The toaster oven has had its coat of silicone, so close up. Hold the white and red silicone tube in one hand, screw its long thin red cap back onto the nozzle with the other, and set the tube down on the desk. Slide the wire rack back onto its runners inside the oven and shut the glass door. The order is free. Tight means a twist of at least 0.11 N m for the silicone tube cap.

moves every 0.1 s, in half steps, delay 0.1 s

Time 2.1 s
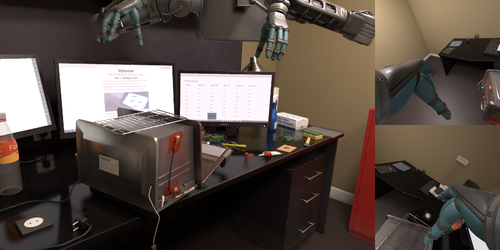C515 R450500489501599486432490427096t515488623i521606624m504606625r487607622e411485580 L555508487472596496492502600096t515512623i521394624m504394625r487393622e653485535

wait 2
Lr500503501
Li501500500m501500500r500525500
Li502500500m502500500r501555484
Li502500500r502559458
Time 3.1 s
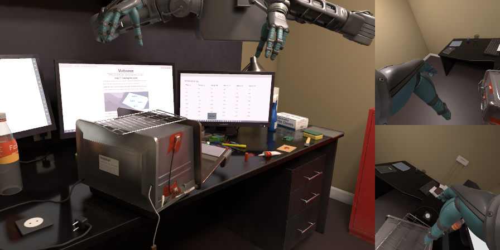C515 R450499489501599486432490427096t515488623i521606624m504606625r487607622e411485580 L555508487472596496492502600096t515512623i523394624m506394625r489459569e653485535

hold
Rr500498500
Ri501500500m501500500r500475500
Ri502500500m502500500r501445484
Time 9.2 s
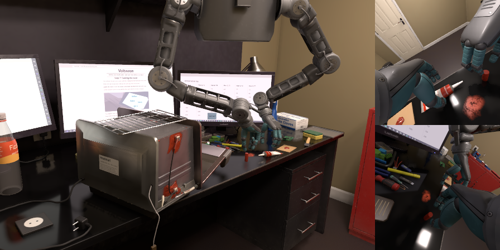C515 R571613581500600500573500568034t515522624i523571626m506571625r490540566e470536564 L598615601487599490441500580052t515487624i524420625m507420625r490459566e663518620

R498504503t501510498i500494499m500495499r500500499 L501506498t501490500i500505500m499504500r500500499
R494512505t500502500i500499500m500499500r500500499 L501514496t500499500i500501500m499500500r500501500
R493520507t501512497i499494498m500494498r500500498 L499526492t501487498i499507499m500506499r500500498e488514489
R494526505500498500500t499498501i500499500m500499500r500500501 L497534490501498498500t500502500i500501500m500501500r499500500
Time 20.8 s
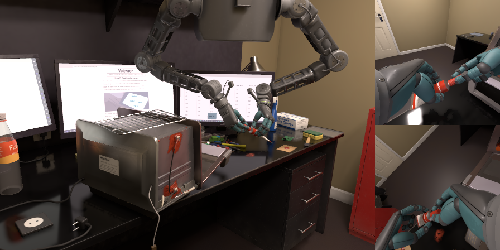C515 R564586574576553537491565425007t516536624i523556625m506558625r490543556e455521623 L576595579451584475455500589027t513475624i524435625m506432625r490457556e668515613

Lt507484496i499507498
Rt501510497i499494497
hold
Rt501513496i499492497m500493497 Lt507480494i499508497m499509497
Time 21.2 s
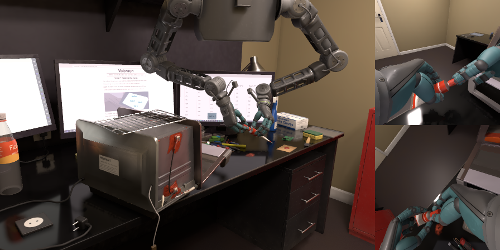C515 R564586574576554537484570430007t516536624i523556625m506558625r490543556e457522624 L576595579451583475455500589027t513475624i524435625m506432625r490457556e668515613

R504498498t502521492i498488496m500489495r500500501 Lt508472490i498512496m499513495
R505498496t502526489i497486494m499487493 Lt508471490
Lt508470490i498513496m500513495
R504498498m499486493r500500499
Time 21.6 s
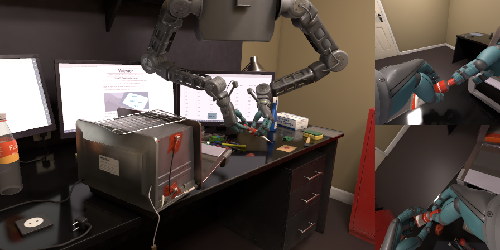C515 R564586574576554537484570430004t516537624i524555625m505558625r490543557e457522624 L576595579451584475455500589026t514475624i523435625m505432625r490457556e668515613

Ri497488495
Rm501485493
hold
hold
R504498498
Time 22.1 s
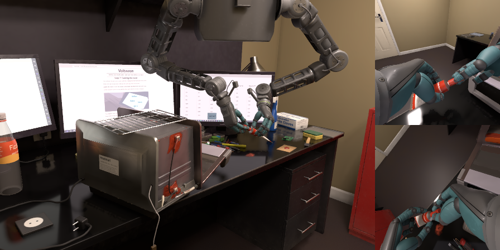C515 R564586574576554537484570430004t516537624i524555625m507558625r490543556e457522623 L576595579451584475455500589026t514475624i523435625m506432625r490457556e668515613

hold
R504498498503504502500
R506498499534526517500
R506498499567550534500e589528510
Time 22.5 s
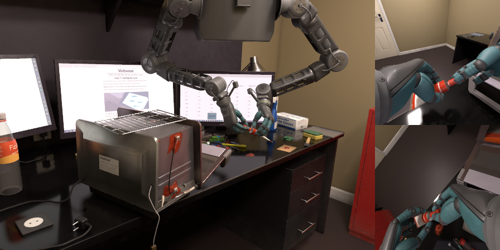C515 R564586573576554537483571432004t516537624i524555625m507558625r490543556e458522624 L576595579451584475455500589026t514475624i523435625m506432625r490457556e668515613

R507496500584560541500e575550458
R502496497587562543500e550560413 Lt509471490
R501498496586562545500e540556400
R502498497583560542500e535544407
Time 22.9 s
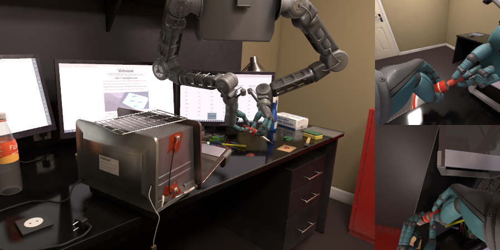C515 R564586574576553537445583494004t514537624i524554624m508559626r490543556e472531618 L576595579451584475455500589026t514475624i523435625m506432625r490457556e668515613

R501498498575552537500t506522491i498492497m497485492e528530424
R501498498559540530500t509524490m497483491e517518443
R500498500534524517500t510524490m498482490
Rt511522492i499497499m499483491
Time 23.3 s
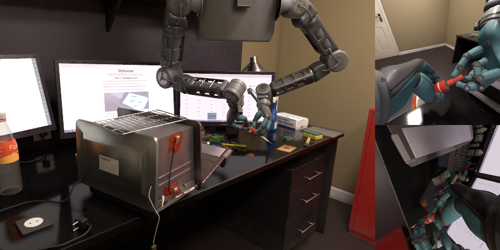C515 R564586573576554537435552556003t510537623i523550623m506560626r490543556e478538601 L575595579451583475455500589026t514475624i523435625m506432625r490457556e668515613

R500500503t512524490i499496498m499481490
Rt512525489
R500500500504504501500t512525489e496502492 L501500498498496499500e496506495
R500500500529522514500t512525489i498496498m494483491e499506474 L500502503483486493500
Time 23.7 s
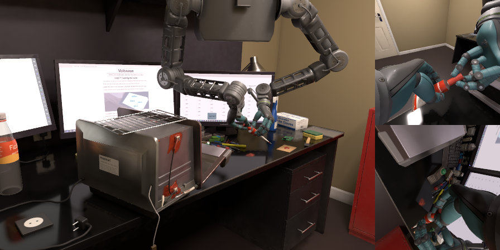C515 R564586573576554537436547561003t510538623i524549623m511561626r490543556e478538600 L576595579451583475455500589026t515475624i523435625m506432625r490457556e668516612

R500500500553538526500 L496502505469476488500
R499498502540530519500t514525489i498497499m495478489 L496500505475480490500
R501498506517512507500t506523490i500500501m498477488
R501500498502502501500t499514494i498492497m500497500
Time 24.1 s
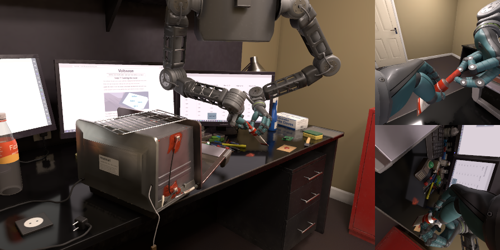C515 R564586574576554537445520581000t519546621i523552624m505549620r490543556e482539599 L575595579459581457446516582025t520474624i523434625m506434625r490457556e661521616

Rt498504499i498492497m501506506 Lt498472490i499517495m499510496
Rt498500500i498492497m501508506
Rt499502499i499491497m501505503
Rt500506498i498489497m500503502 L499500502t496473490
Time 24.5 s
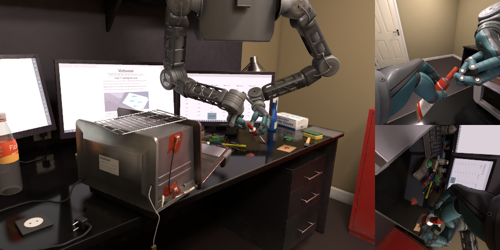C515 R564586574576554537446519582000t517549621i523555626m505545620r490543556e482539599 L576595579460581457445517582025t523473624i523433626m505434625r490457556e661521616

Rt500509496i498488496m500501501 L498500503
Rt500512495i497487495m500500501 Lt494473490
Rt500508496i497489495m500501501
R500500500t500507497 L500500500500500500500
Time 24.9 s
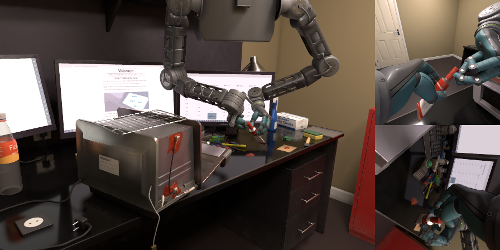C515 R564586573576554537446519582000t517549621i525554626m505545620r490543556e482539599 L575595580460581457445517582025t522473624i524432626m505434625r490457556e661521616

R497500500t500510495i496488495m500499500
R493498500t501513493i497486494 Lt494473491m501511496
R482494497497498498500t500509496i497488496m500501501
R470490493492494497500t499502499i498491497m500503502e460498491
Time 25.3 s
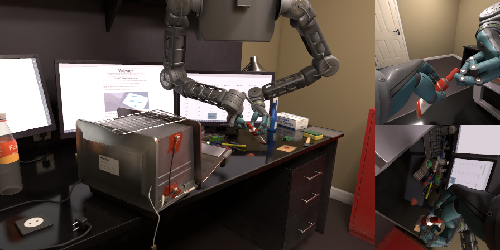C515 R563586574576554537446520582000t517550620i525554626m505545621r490543556e480538599 L575595579460581457445516582025t519473624i524433626m506433626r490457556e661521616

R461484489486490495500t500505498i497491496m500502501e447496484
R459478485481486492500t500508496i497489495m500500501e447492489
R473484490486488492500t500509496i497489496m500500501 Lt500472490i498514496m499514495
R488494496t501510496i497488496r500500501
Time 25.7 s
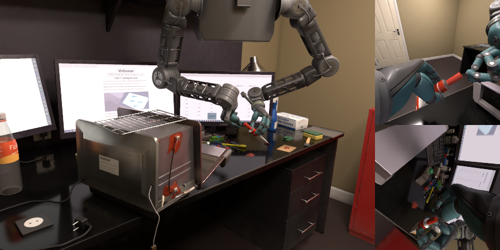C515 R556582572575554537442530576000t517549621i524554626m505544620r490543556e472537597 L575595580460581457445516582026t512474624i524435626m507432626r490457556e661521616

Rt501511495i497488495m501500500 Lt504472490
Rt501513494i496487494m500499499
R497496498t500509495i497490496m500502500r500499501 L502500501
R487490493t498492500i499503500m501515504r500498504 L503502502501500498500
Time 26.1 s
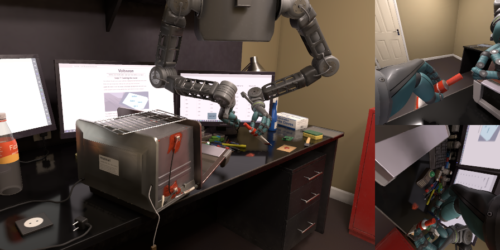C515 R554582571575554537440532573000t517549621i525553626m506544620r490543556e470537597 L575595580460581457445517582026t512474624i524435626m506432626r490457556e661521616

R474480484498498499500t498471503i501520501m501530506r500497507 L505504506505498496500t505472490m499515494
R462466470498492499500t498467504i500524501m500535506r500498508 L510506510509496494500
R463456451495480496500t498470502i500517500m500524502e463498431 L513508512511496491500
R481452434489464492500t499485500i499512499r500500503e453494367 L518510513511496491500
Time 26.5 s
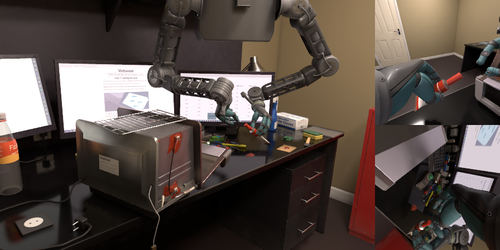C515 R549577568575554539439533572027t515528624i526569627m506570626r490540563e468537595 L577596581463583459444515582026t513474624i524435626m506432626r490457556e661521617

R490450421487452488500i499506499e458482332 L516512512511496491500
R495448415487448483500e475466329 L518514513513496489500
R497446412488446476500t501500501i499501500e489452341 L517516514513496489500
R501442407488444469500e496442359 L515516513511496491500
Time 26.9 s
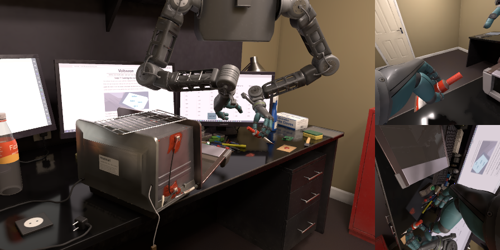C515 R546567553564553556423545545053t514513624i524581626m506580625r490540566e460533563 L581599584470589466443512581026t514474624i524435626m506432626r490457556e661520618

R503440406489446465500e500436377 L515516513511496491500t505472490i498514495
R504442409488450462500e496428393 L515516513511496491500
R503446414489456457500e489424409 L515518513511496491500
R505448415488462455500e485424425 L516518512511494491500
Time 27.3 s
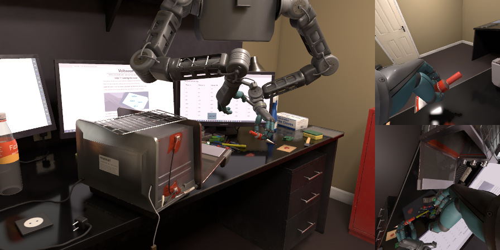C515 R545554535549545575426566508052t515513625i524581626m506580625r490540566e459519536 L584603587477593473441509580026t515474624i524434626m506432626r490457556e661520619

R508450417488466452500e486424438 L515518511511496491500
R510450421487468449500e486436455 L513518512510496493500
R509452423487472446500e490462476 L513518512510496493500
R511454424485476442500 L513520512510496493500
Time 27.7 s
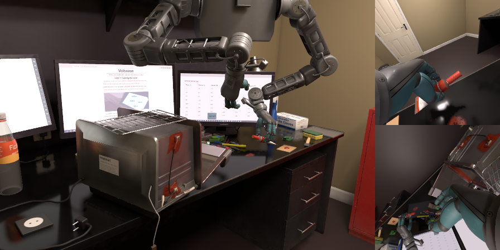C515 R547543518541536584454588485052t515513625i524581626m506580625r490540566e456504522 L588607590484597480439506579026t516474624i524434626m506432625r490457556e660521619

R514456426482480440500 L513520512510496493500
R514458429478484438500 L513520512510496493500
R515460434476488438500 L513520512510496493500
R517464438473492439500 L512522511509498491500
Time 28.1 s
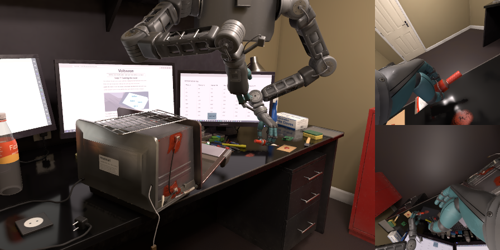C515 R550533502542528586499595469052t515513625i524581626m506580625r490540566e455502522 L591612593490599487437504577026t516474624i524434626m506432625r490457556e659521620

R517466443470494439500e498526520 L513522509509498491500
R517470446466498441500 L513520509510496493500
R518472451465502443500 L513520509509496494500
R520472455461506445500 L510522510509498494500
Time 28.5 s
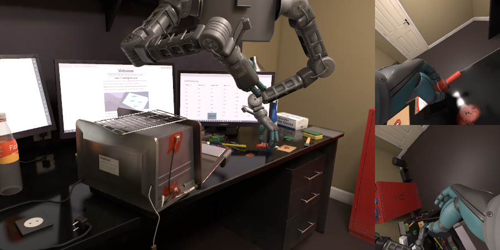C515 R554526489550526583541577451052t515513625i524581626m506580625r490540566e454506525 L594616595496600493435502576026t516474624i524434626m506432625r490457556e657523620

R519476460460508449500 L510522510507498493500
R519480464461508455500 L511520508507496493500
R515486472467508464500 L510520507506496495500
R511490481476506475500 L505520504505498496500
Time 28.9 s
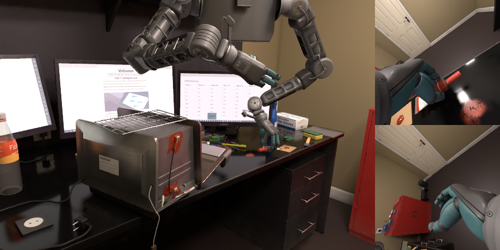C515 R558520479563526573561540432052t515513625i524581626m506580625r490540566e455513531 L597621598500600499434501575026t516474624i524434626m506432625r490457556e655524621

R507494490486504485500 L502520501
L500516500
L502512501t502472490i498515495m500513495
L502508501
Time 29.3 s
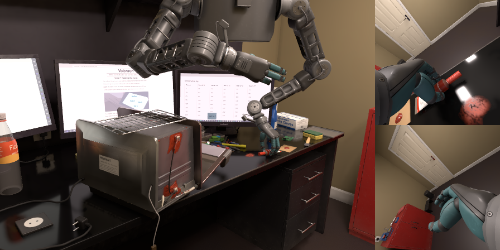C515 R560519476569526567563523426052t515513625i524581626m506580625r490540566e457516533 L597625598502600501433500574026t516474624i524434626m506432625r490457556e653525621

R500500500500500500500 L500506500
L500502500
hold
hold
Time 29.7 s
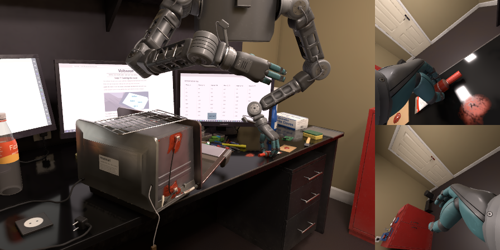C515 R560518476569526567563523426052t515513625i524581626m506580625r490540566e457516533 L597627599502600501433500574026t516474624i524434626m506432626r490457556e653526621

hold
hold
hold
L501500498
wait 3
L500502500t501484496i499508498m500508498
Lt500499500i500501500m500501500
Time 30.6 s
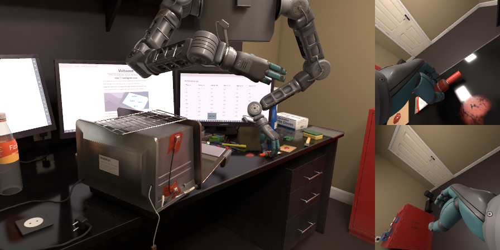C515 R560518476569526567563523426052t515513625i524581626m506580625r490540566e457516533 L598627598502600501433500574026t516474624i524434626m506432626r490457556e653526620

L498502499t500502500i500498500m500498500
Lt500503500i500496500m500496500
Lt500508499i500490499m500491499r500501502
L500496500t500512499i500487499m500488499r500501505
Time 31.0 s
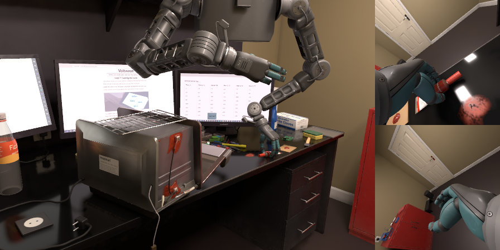C515 R560518476569526567563523426052t515513625i524581626m506580625r490540566e457516533 L598627598502600501433500574032t515478625i524431626m506429626r490457556e652526620

L500484500t500509500i500490500m500492500r500501505e509494494
L500466500499500502500t500504500r500501505e518488496
L493444500496496509500i500499500r500501505e529480504
L483430507493492520500r500501504e536472511
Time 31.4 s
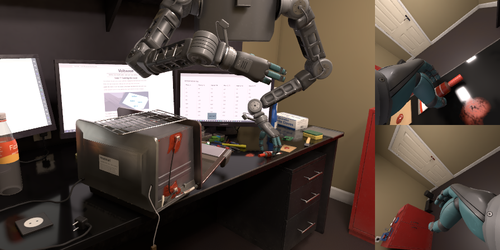C515 R560518476569526567563523426052t515513625i524581626m506580625r490540566e457516533 L597622598501600501433500574053t515487624i524419626m507419626r490459562e654525620

L470426508487484535500r500501503
L460426508482478549500
L456428510481474553500
L457430511481474553500
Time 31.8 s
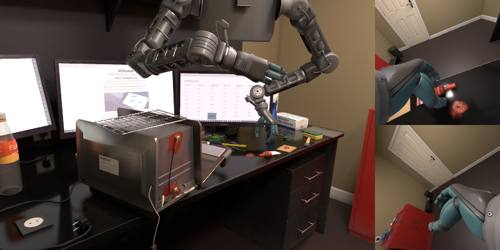C515 R560518476569526567563523426052t515513625i524581626m506580625r490540566e457516533 L589606599473596489425486565053t515487624i524420625m507419626r490460566e662518623

L460432508483472554500
L461432509484472553500
L466432510484470553500e517476507
L467432511486470554500
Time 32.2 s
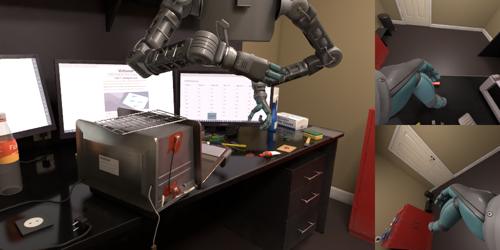C515 R560518476569526567563523426052t515513625i524581626m506580625r490540566e457516533 L579590600443576469423463552053t515487624i524420625m507419626r490460566e668511627

L473434507487468552500
L474434508490466552500
L479434509490464552500
R500500500 L484434508489464549500
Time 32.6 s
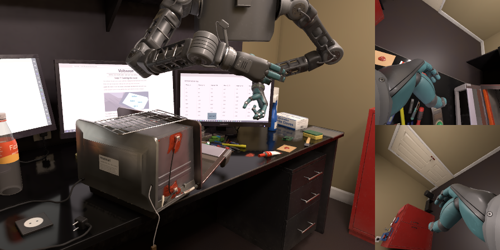C515 R560518476569526567563523426052t515513625i524581626m506580625r490540566e457516533 L572573602429543445433436536053t515487624i524420625m507419626r490460566e670506630

L489436509491462547500
L494436508491460547500
L503436507492456546500
L511436505491454543500e488504516
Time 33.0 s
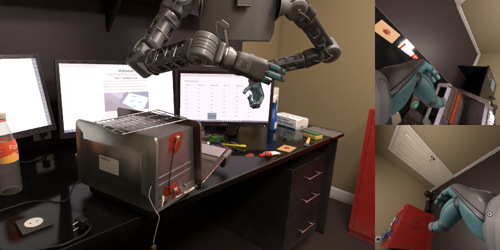C515 R560519476569526567563523426052t515513625i524581626m506580625r490540566e457516533 L571559602436518425447419525053t515487624i524420625m507419626r490460566e669505633

L521438505489452539500
L529440504489450536500
L538444505489452529500
L543452502486454522500
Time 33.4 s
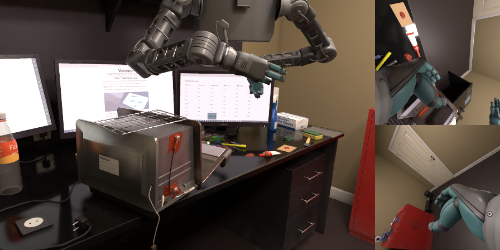C515 R560518476569526567563523426052t515513625i524581626m506580625r490540566e457516533 L577545603465498406465408515053t515487624i524420625m507419626r490460566e667505637

L537468500489466515500
L524482500494478508500
L513492499
L503498500497496500500
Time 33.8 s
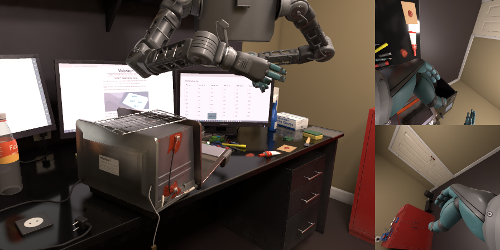C515 R560518476569526567563523426052t515513625i524581626m506580625r490540566e457516533 L585538603487490401470406514053t515487624i524420625m507419626r490460566e665504640

L500500500
L500500500500500500500
hold
B502496497
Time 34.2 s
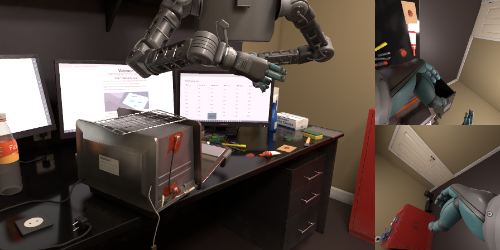C515 R560519476569526567563523426052t515513625i524581626m506580625r490540566e457516533 L585538603487489401470406514053t515487624i524420625m507419626r490460566e665504640

B507488491
B513480485
B519473479
B524466474
